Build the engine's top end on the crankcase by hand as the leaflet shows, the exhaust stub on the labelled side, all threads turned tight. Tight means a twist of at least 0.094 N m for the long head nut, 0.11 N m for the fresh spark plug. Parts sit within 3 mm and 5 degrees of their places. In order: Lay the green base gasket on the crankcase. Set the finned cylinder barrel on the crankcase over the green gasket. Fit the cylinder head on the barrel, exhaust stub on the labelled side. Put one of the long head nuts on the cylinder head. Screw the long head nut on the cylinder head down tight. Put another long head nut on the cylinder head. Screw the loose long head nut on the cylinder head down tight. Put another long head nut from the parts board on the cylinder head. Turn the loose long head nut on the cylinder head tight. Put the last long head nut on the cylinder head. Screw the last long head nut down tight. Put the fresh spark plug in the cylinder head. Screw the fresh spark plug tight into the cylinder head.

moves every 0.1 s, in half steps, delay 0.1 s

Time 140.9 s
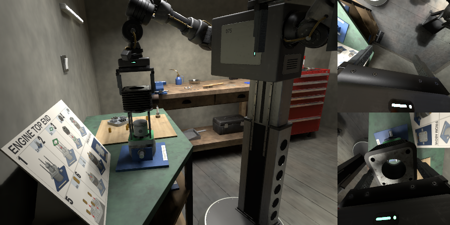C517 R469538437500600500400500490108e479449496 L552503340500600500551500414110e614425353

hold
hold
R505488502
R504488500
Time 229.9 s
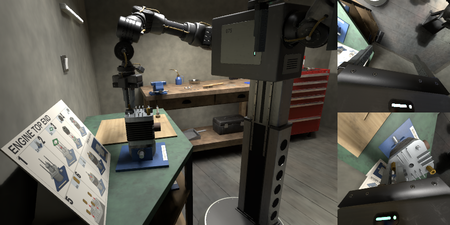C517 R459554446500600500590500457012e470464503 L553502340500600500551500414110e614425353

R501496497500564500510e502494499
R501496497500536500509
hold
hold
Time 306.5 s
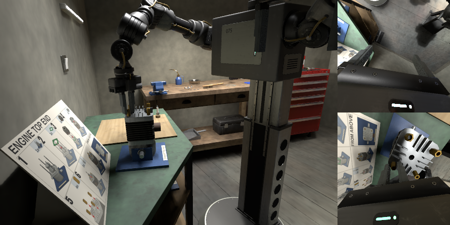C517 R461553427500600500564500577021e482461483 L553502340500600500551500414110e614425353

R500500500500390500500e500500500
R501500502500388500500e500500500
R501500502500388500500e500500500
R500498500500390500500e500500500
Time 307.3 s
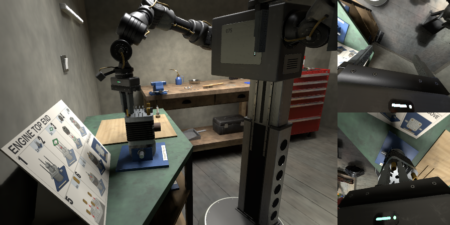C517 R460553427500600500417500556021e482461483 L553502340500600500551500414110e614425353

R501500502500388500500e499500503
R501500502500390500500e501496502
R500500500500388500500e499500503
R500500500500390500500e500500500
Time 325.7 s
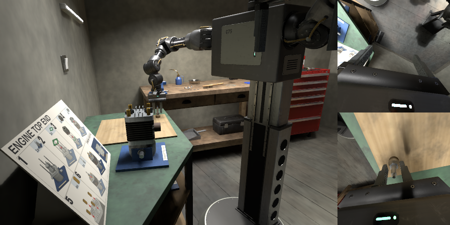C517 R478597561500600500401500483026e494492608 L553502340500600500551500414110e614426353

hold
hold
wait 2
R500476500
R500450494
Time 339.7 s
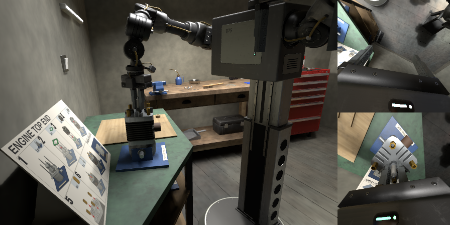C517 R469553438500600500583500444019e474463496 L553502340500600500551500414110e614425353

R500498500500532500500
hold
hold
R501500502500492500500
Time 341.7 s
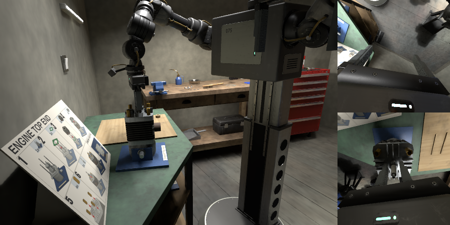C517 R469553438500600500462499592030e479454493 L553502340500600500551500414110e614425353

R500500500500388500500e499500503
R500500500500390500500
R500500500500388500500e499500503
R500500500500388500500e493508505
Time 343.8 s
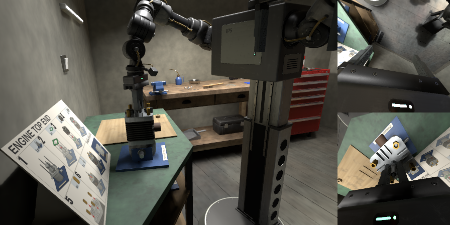C517 R469553438500600500465500406019e479453493 L553502340500600500551500414110e614425353

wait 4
R500496500500548500500
R500496500500594500500
R500496500500610500500
R500496500500610500500
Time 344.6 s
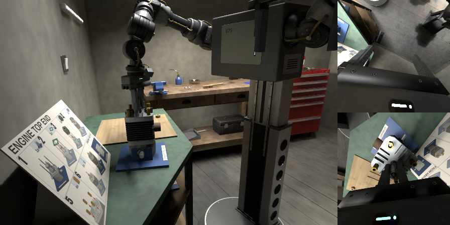C517 R469553438500600500435500424019e477455494 L553502340500600500551500414110e614425353

R500496500500612500500
R500496500500610500500
R500496500500612500500
R500496500500612500500
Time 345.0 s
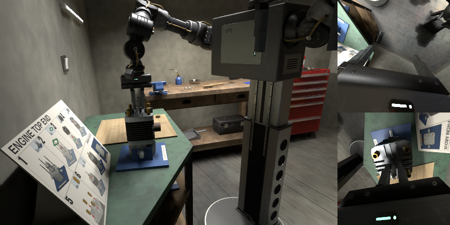C517 R469553438500600500400500496019e475461495 L553502340500600500551500414110e614425353

R500496500500612500500e498504501
R500496500500612500500e503490501
R500496500501612502500e504492499
R500496500501610502500e500502500
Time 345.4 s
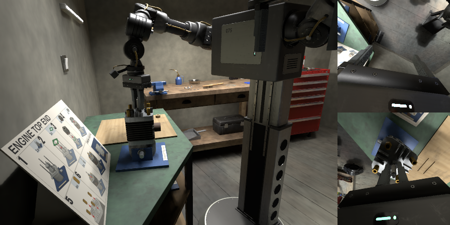C517 R469553438500600500431500572019e474463496 L553502340500600500551500414110e614425353

R500496500500610500500e500500500
R500496500500610500500e504490499
R500496500501612502500e502494499
R500496500501610502500e500500500
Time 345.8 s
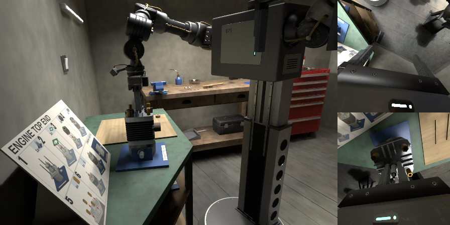C517 R469553438500600500507500600019e474463495 L553502340500600500551500414110e614425353

R500496500500612500500e499500503
R501496502500612500500e501496502
R501496502500614500500e500498500
R501496502500612500500e502494499
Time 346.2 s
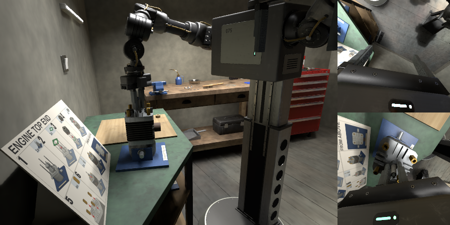C517 R469553438500600500579500562019e474463496 L553502340500600500551500414110e614425353

R501496502500610500500
R501496502500612500500e500500500
R501496502500610500500e502494499
R501496502500608500500e500498500
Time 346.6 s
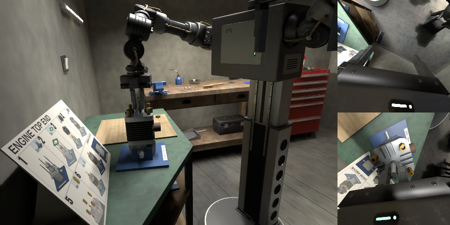C517 R469553438500600500599500483019e473464496 L553502340500600500551500414110e614425353

R501496502500588500500e500498500
R501496502500564500511
R501494502500534500500
R501496502500512500500
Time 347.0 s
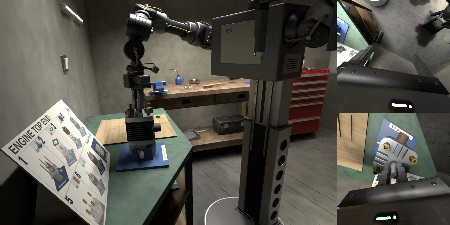C517 R469553438500600500568500426022e473464496 L553502340500600500551500414110e614425353

hold
R500500500500492500500
R500500500500452500500
R502500499500412500500e510476494
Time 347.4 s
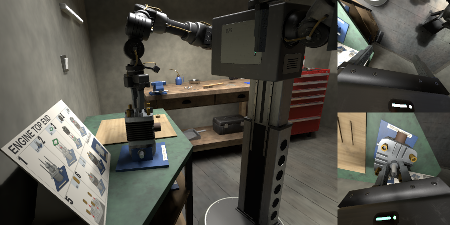C517 R469552438500600500565500424030e473464496 L553502340500600500551500414110e614425353

R502500499500392500500
R500498500500390500500
R501500502500388500500
R501500502500388500500e513474490
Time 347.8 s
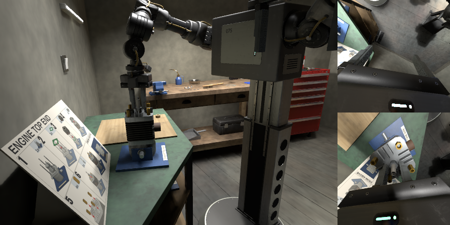C517 R469552438500600500599500487030e475459495 L553502340500600500551500414110e614425353

R498500501500388500500
R500498500500390500500
R500500500500390500500e507490495
R500498500500390500500e500502500
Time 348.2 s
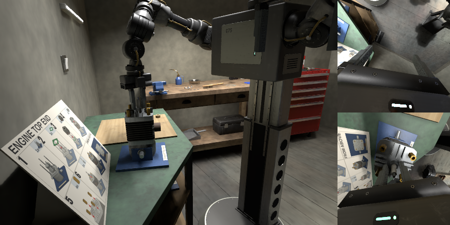C517 R469552438500600500575499566030e478454493 L553502340500600500551500414110e614425353

R500500500500390500500
R498500501500388500500e501498502
R500498500498390501500e497502503
R501500502500388500500e497504503
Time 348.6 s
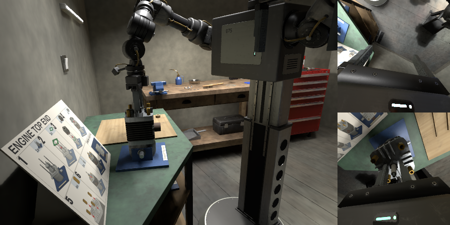C517 R469552438500600501502499600030e479454493 L553502340500600500551500414110e614425353

R501500502500390500500e498502501
R500500500500390500500e498502501
R500500500500388500500
R500500500500390500500e501498502
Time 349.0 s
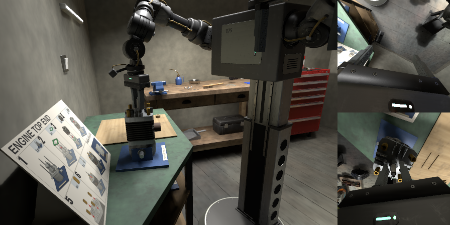C517 R469552438500600500427500568030e478454493 L553502340500600500551500414110e614425353

R500498500500388500500e497504503
R500500500500388500500e497504503
R500500500500388500500e499500503
R500500500500388500500
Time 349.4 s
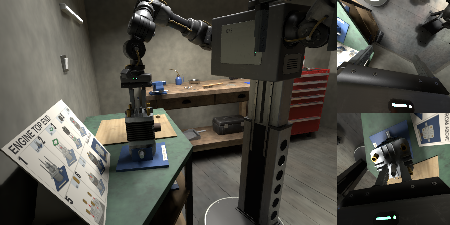C517 R469552438499600500400499492030e478454493 L553502340500600500551500414110e614425353

R500500500500388500500e499500503
R502498499500392500500
R501500502499412498500e495506504
R501500502500436500500
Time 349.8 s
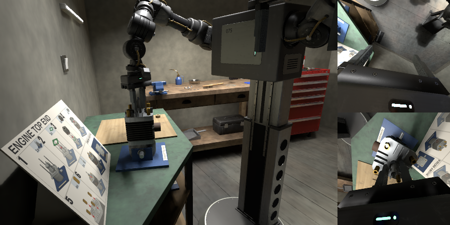C517 R469552438499600500438499421030e478454493 L553502340500600500551500414110e614425353

R501502502500466500500
hold
hold
R500500500500500500469
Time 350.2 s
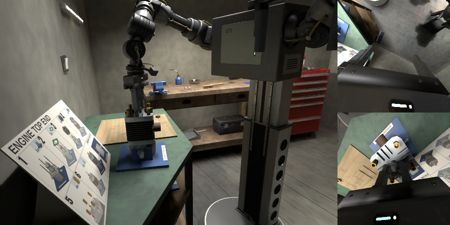C517 R469552438500600499465499406030e478454494 L553502340500600500551500414110e614425353

hold
hold
hold
hold
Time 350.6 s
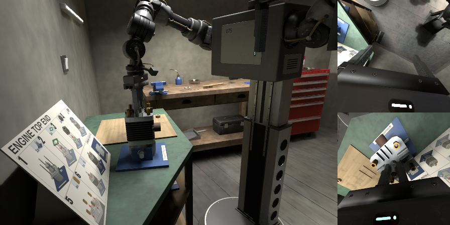C517 R469552438500600499465499406020e478454494 L553502340500600500551500414110e614425353

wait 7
R500502500500546500500
R500502500500594500500
R500502500500612500500
R500500500500612500500
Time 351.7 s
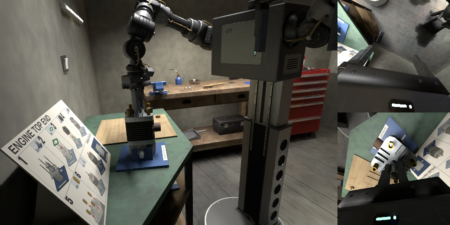C517 R469552438499600500436499423019e477456494 L553502340500600500551500414110e614425353

R500500500500612500500
R500500500500614500500
R500500500500610500500
R500500500500612500500e496510501
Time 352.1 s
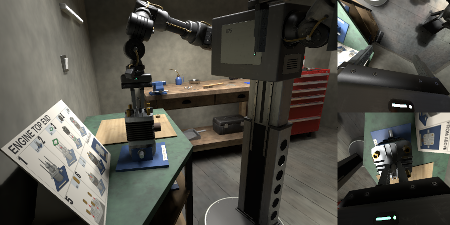C517 R469553438499600500400499496019e474462495 L553502340500600500551500414110e614425353

R500500500500610500500
R500500500500610500500e500500500
R500500500500612500500e501496502
R500500500500612500500e502494499
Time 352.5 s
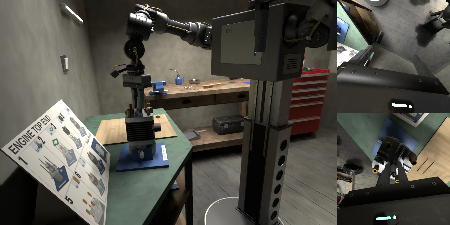C517 R469553438500600500430500571019e474464495 L553502340500600500551500414110e614425353

R500500500500610500500e499500503
R500500500500610500500e499502503
R500500500500612500500e499502503
R500500500500612500500e500500500
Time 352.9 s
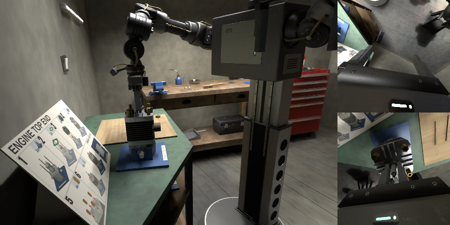C517 R469553438500600500506500600019e474463495 L553502340500600500551500414110e614425353

R500500500500612500500e502494499
R500500500500612500500e500500500
R500500500500610500500e500500500
R500500500500612500500e499500503
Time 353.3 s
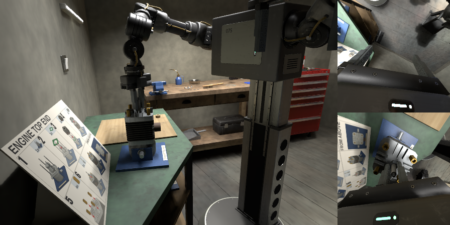C517 R469553438500600500578500562019e474463495 L553502340500600500551500414110e614425353

R500500500500612500500e500500500
R500500500500612500500e500500500
R500500500500610500500e500498500
R500500500500608500500
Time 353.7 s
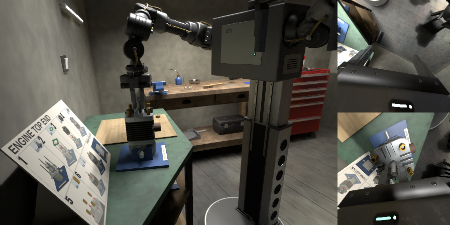C517 R469553438500600500599500484019e474463496 L553502340500600500551500414110e614425353

R500500500500588500500e496510501
R500500500500564500511
R500500500500534500500
R500500500500512500500
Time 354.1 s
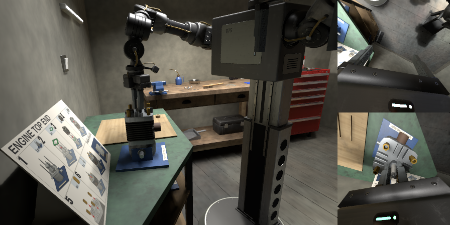C517 R469553438500600500568500426019e473465496 L553502340500600500551500414110e614425353

hold
R501500502500492500500
R501498502500454500500
R500498500500412500500
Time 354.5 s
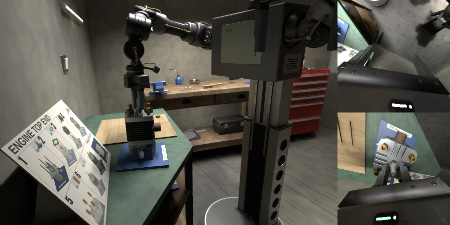C517 R469553438500600500565500424030e473465496 L553502340500600500551500414110e614425353

R500500500500392500500e512474491
R500500500500388500500
R501498502500388500500
R501498502500390500500
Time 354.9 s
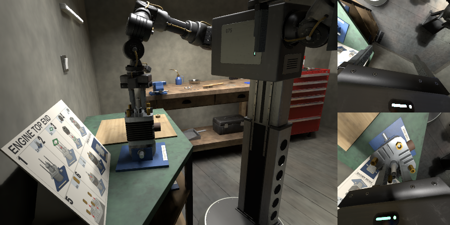C517 R469553438500600500599500488030e475460495 L553502340500600500551500414110e614425353

R500500500500388500500e515472490
R500500500500388500500
R500500500500390500500
R500500500500388500500e506492498
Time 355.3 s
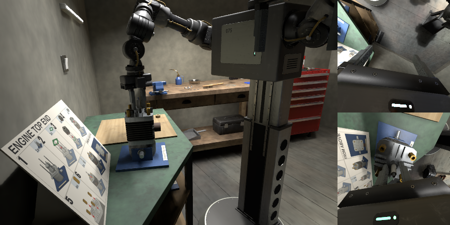C517 R469553438500600500576499565030e478455493 L553502340500600500551500414110e614425353

R500498500500388500500e499502503
R498500501500388500500
R498500501500388500500e500498500
R500500500498390501500e495506504
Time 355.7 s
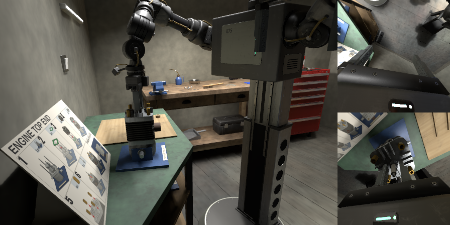C517 R469553438500600501502499600030e479454493 L553502340500600500551500414110e614425353

R500500500498390501500e498500505
R501498502500388500500e499500503
R501498502500388500500e498502501
R500500500500390500500
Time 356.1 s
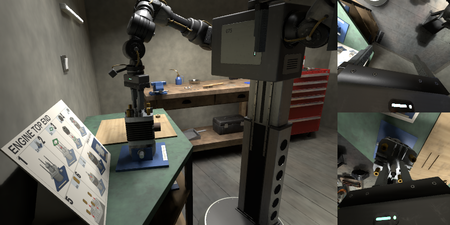C517 R469552438500600500427500569030e478454493 L553502340500600500551500414110e614425353

R500500500500390500500e500500500
R502500499500388500500e498504501
R501502502500388500500e498502501
R500498500500388500500e500500500
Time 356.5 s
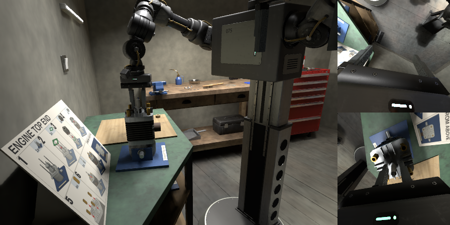C517 R469553438500600500400500493030e478454493 L553502340500600500551500414110e614425353

R500498500500390500500e500498500
R500500500500392500500e498502501
R500500500500410500500
R501502502500436500500
